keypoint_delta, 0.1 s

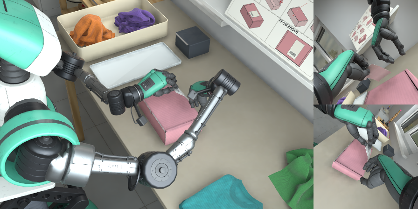R 145 943 938, -1 100 0, -44 0 90, 26, tips 15 27 124, 21 68 125, 4 67 125, -12 68 122, -28 70 109. L 64 907 1005, 61 59 53, -57 79 -24, 0, tips 16 -39 123, 21 -51 125, 4 -51 125, -12 -46 121, -28 -49 109. Base. Camera 1871, 1 70 71, 100 -1 0

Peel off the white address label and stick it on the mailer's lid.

R500500500498500504502500496t500500500i500500500m500500500r500500500l500500500 L500499500t500494498i499504498m500502499r500500500l500499500 B500500500
